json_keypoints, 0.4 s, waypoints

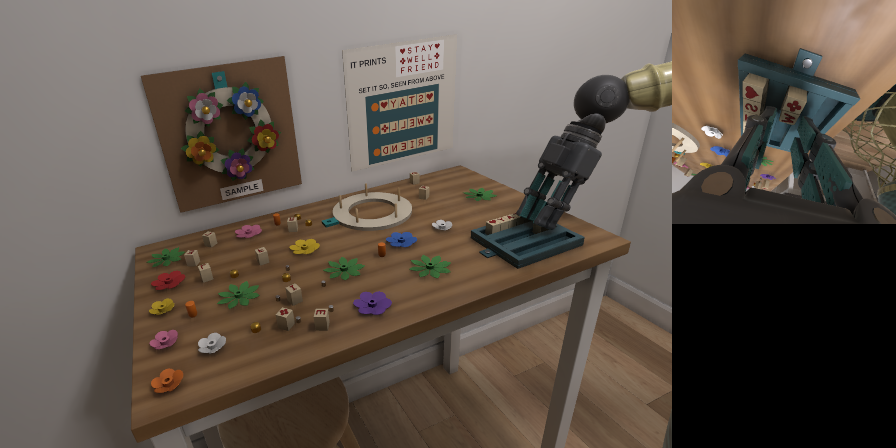R 555 -308 834, 7 49 -87, -99 16 1, 31. Base. Camera 123 391 1235, 77 -44 -46, -53 -84 -9
{"arm": {"points": [546.5, -367.5, 938.4, 580.5, -312.3, 834.3, 530.0, -304.2, 834.6]}, "base": [0.0, 0.0, 0.000]}

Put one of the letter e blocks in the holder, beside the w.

{"arm": {"points": [551.8, -328.4, 977.9, 583.0, -274.4, 872.2, 532.1, -269.2, 872.2]}}
